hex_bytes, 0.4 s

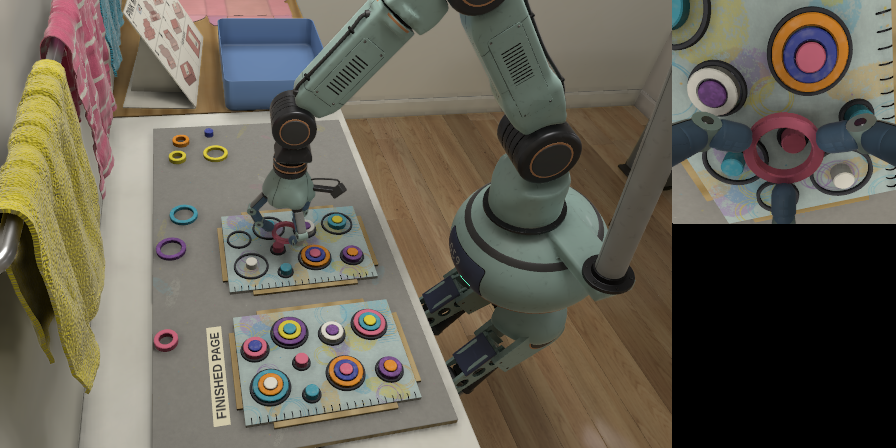R -26 776 801, -1 100 -1, -55 -1 -83, 48, tips 0 -32 134, 27 16 134, -28 16 133. Base. Camera 839, 6 68 73, 100 -9 0

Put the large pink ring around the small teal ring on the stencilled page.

9643EA8158017E77FEC47800800800800800800800800800800800800
